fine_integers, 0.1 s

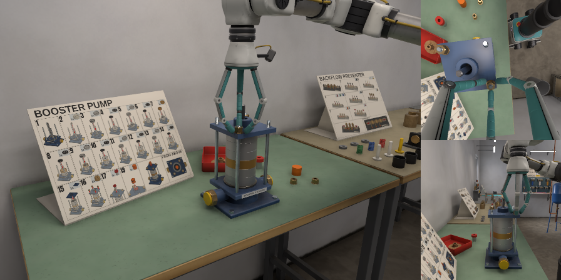R 444 261 230, -1 0 -100, -75 66 1, 26, tips 0 -19 199, 17 10 199, -16 9 199. Camera -149 811 458, 75 -58 -31, -61 -79 1
44399,26099,22998,12852,-28615,-67,2569,0,-1902,19897,1721,974,19934,-1642,946,19890

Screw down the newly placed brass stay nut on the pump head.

44376,26019,23013,21056,-23232,-59,2413,0,-1840,19863,1521,874,19934,-1542,846,19890
